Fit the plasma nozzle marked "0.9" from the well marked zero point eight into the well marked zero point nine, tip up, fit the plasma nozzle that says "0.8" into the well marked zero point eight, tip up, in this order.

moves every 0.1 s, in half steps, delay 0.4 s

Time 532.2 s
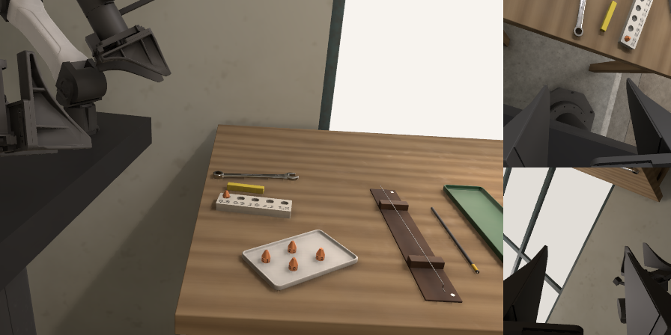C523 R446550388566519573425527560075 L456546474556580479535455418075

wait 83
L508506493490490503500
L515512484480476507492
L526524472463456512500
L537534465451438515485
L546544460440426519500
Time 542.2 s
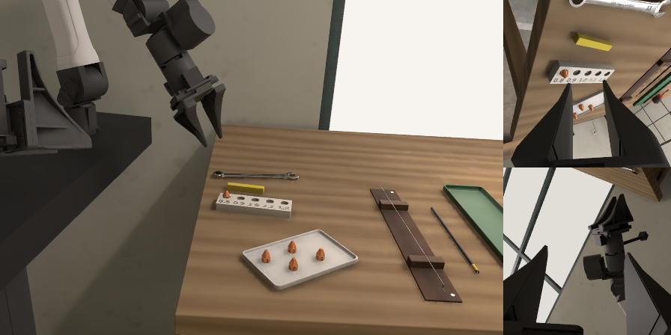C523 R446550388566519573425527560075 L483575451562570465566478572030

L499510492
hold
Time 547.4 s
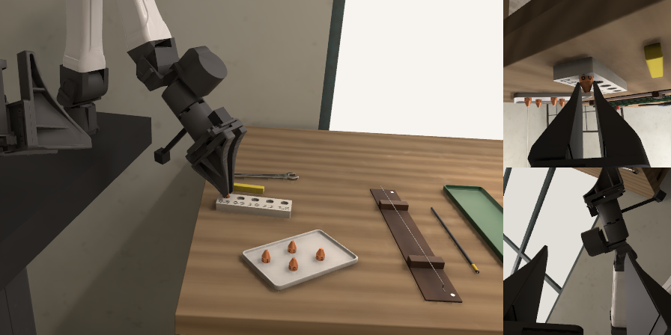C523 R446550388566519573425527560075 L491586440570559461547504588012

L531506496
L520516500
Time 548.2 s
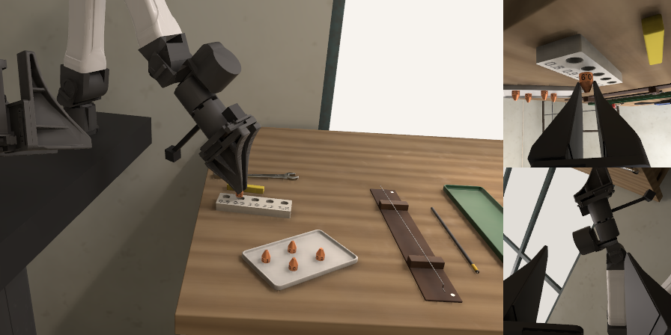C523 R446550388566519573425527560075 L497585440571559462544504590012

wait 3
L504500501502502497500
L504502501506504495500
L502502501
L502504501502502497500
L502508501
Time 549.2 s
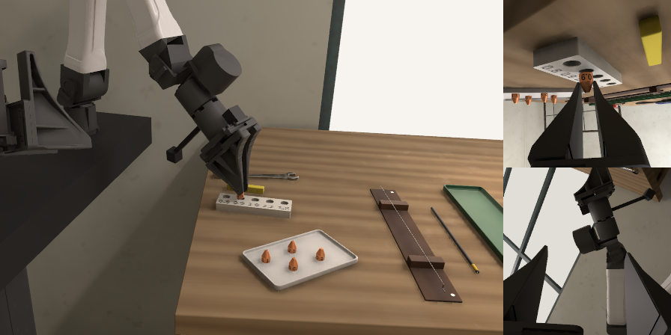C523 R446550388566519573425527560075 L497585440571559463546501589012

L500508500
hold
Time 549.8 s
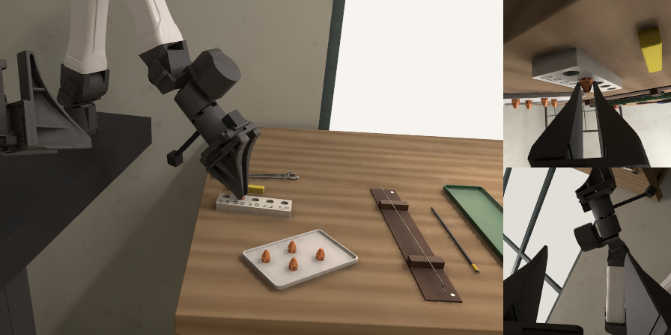C523 R446550388566519573425527560075 L498587440572559463546501589012

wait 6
L500502500500502500509
hold
hold
L500502500
L500500500
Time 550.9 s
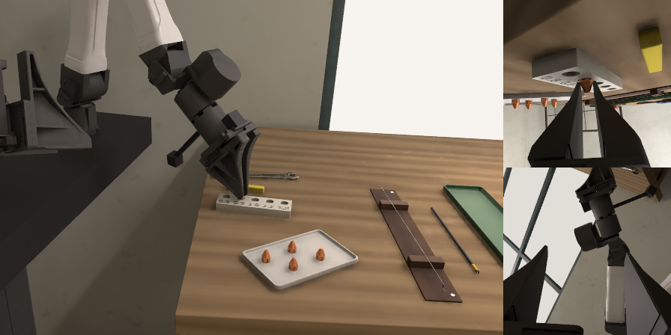C523 R446550388566519573425527560075 L498587440572559462546501589020

L500490500
L498478499
L503464487
L510458470500502500500
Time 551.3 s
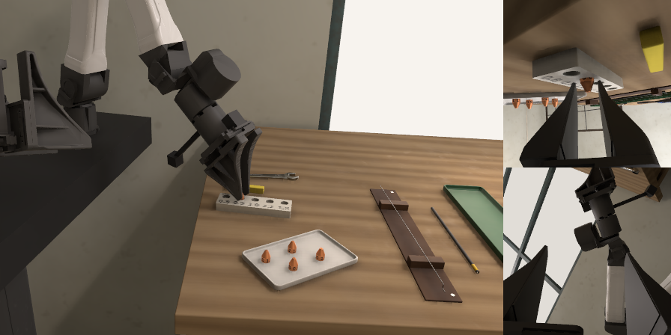C523 R446550388566519573425527560075 L498587440572559462546501589021

L524462443498506499500
L533468417498510499503
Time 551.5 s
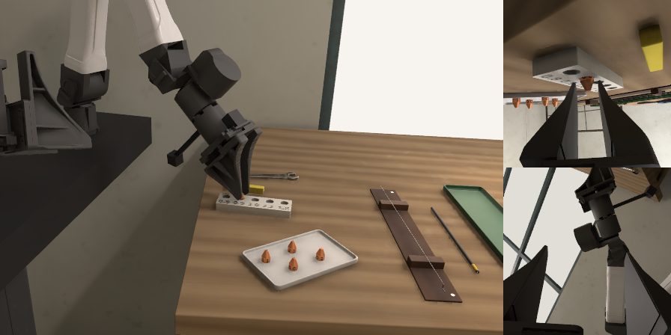C523 R446550388566519573425527560075 L498585440571559462546501589021

L537480400498512499500
L536488394497514500500
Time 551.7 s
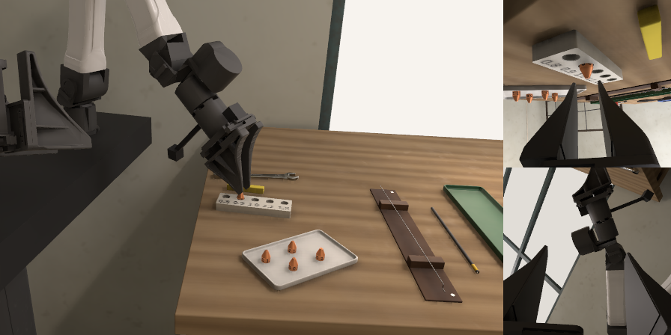C523 R446550388566519573425527560075 L499582437571559462547501588021

L535496393497516500500
L537500390497518500503
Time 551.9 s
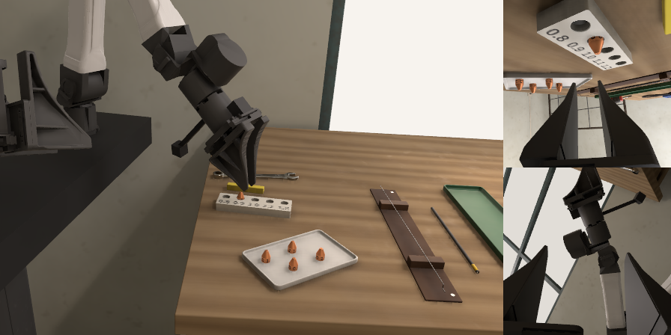C523 R446550388566519573425527560075 L503578428570557458551501586024

L537508392497516500500
L536512401497514500500
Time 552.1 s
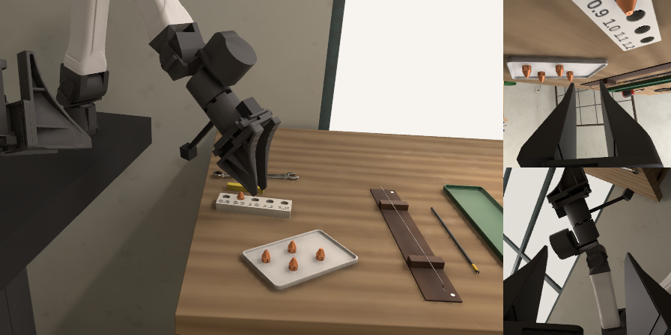C523 R446550388566519573425527560075 L505577420569557455554501584024

L528518418
L522522436500506503500
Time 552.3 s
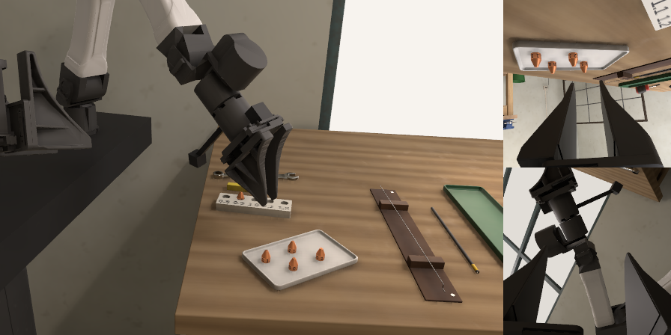C523 R446550388566519573425527560075 L510576407566555449559502580027

L512526461
L505526481
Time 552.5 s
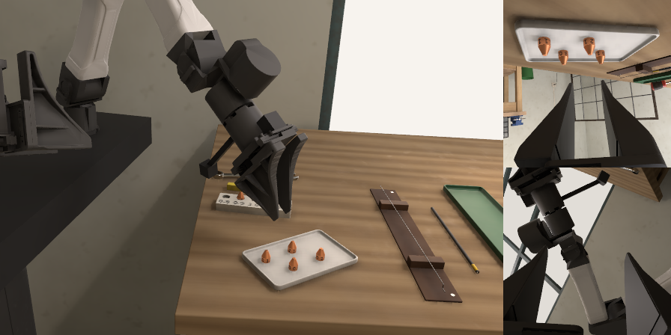C523 R446550388566519573425527560075 L513577400565554447562503578027

L499520494
L500510497
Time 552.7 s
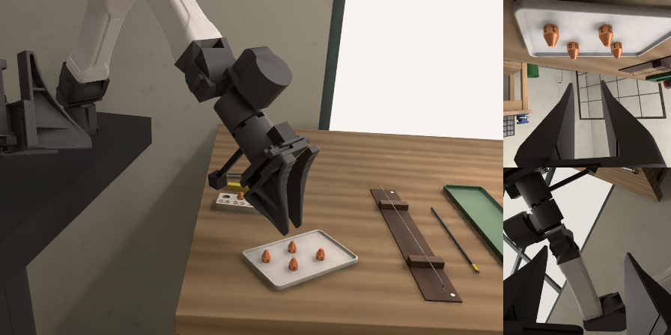C523 R446550388566519573425527560075 L516579392564554445564503577027

hold
hold
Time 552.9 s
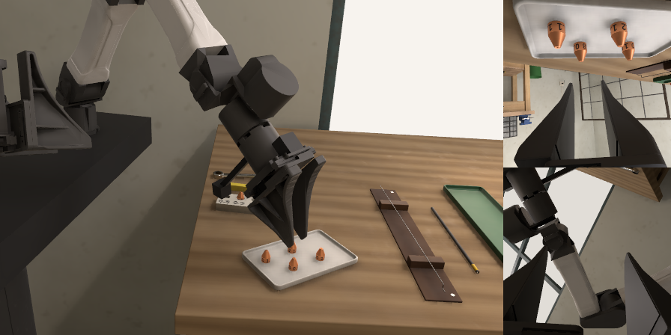C523 R446550388566519573425527560075 L516580391563555445564503577027

hold
hold
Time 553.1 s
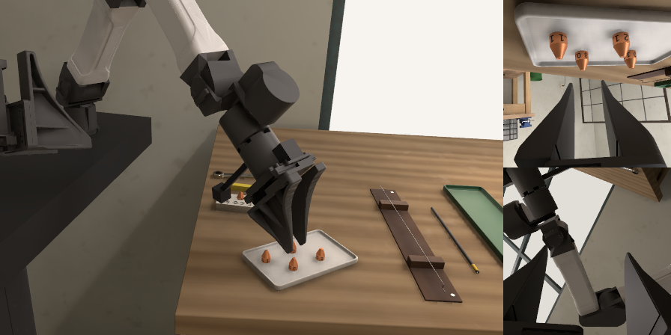C523 R446550388566519573425527560075 L516582391563555445564503577027

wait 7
L501506496
L500510493499500502497
L500514493
L502518494
L501518496498500499500
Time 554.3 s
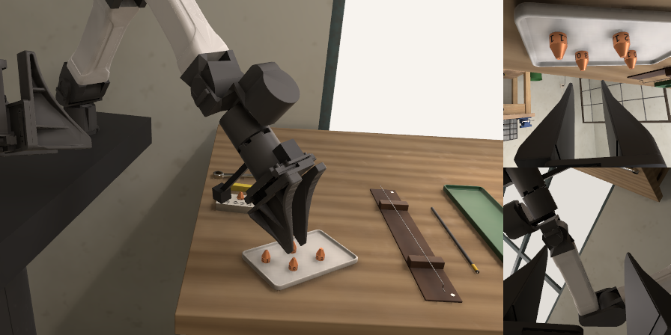C523 R446550388566519573425527560075 L516582391563555445564503577027

L501518496498500499497
L500514497
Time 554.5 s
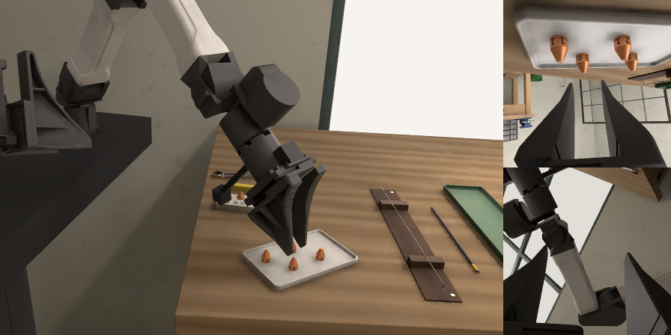C523 R446550388566519573425527560075 L516583391562556445564503577024

L500512497
hold
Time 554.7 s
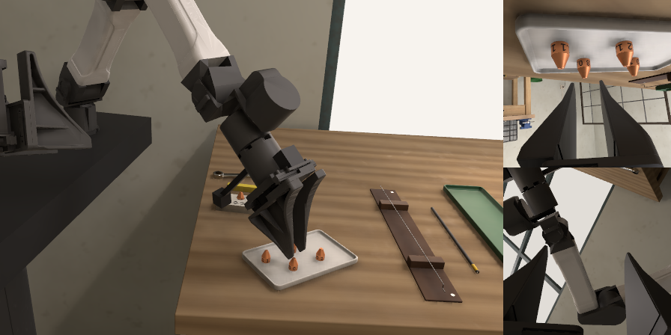C523 R446550388566519573425527560075 L516585390562556445564503577024

hold
L498502499
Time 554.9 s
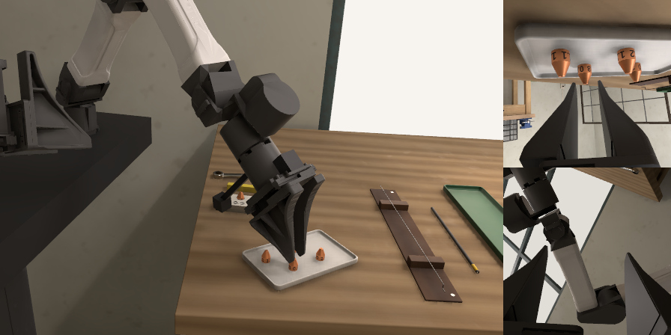C523 R446550388566519573425527560075 L516586390563555445564503577021

L498502499500500500497
hold
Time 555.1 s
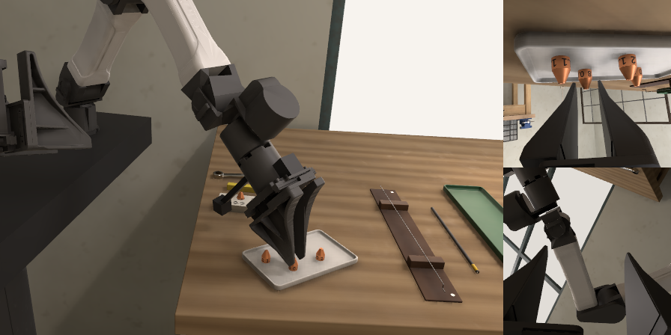C523 R446550388566519573425527560075 L516587390563555445564503577021

L500502497500500500497
L500502497500500500497
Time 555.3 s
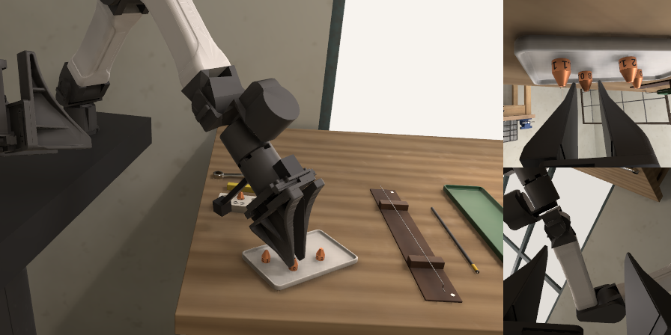C523 R446550388566519573425527560075 L516587390563555445564503577021

L501502498500500500497
L500500500500500500497
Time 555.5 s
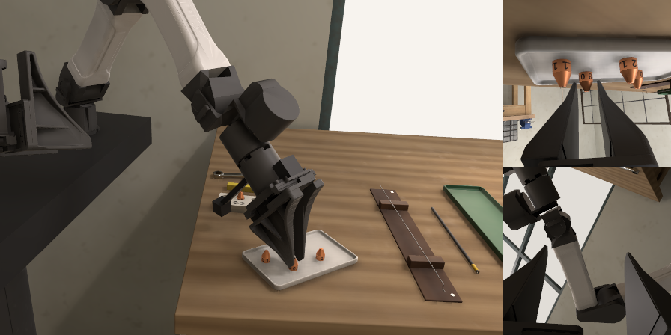C523 R446550388566519573425527560075 L516587390563555445564503577016

L500500500500500500497
hold
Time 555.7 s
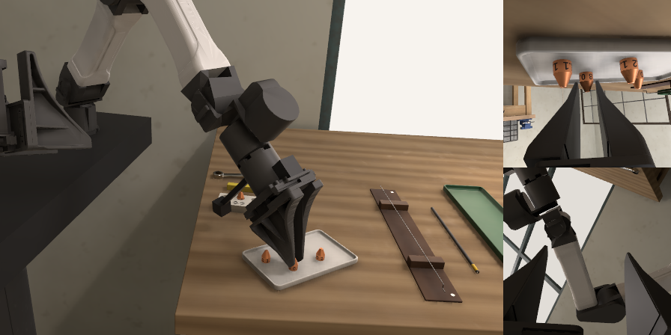C523 R446550388566519573425527560075 L516587390562555445564503576013

hold
hold
